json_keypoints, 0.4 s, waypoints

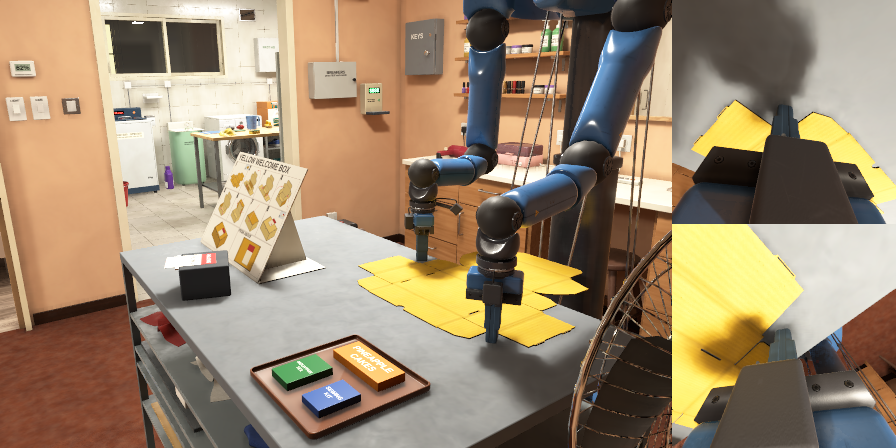R 389 -126 852, 0 0 -100, -57 -82 0, 0. L 586 289 852, 0 0 -100, 58 -82 0, 0. Base. Camera 1306 894 1316, -52 -81 -26, -84 54 -3
{"right": {"points": [389.0, -125.7, 972.0, 394.9, -117.4, 852.0, 383.4, -133.7, 852.0]}, "left": {"points": [585.8, 288.8, 972.0, 591.9, 280.6, 852.0, 580.4, 296.9, 852.0]}, "base": [0.0, 0.0, 0.000]}

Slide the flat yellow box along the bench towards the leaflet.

{"right": {"points": [391.0, -123.1, 972.7, 396.9, -114.6, 852.7, 385.4, -131.1, 852.7]}, "left": {"points": [583.5, 287.1, 972.1, 589.3, 278.8, 852.2, 577.8, 295.2, 852.1]}}
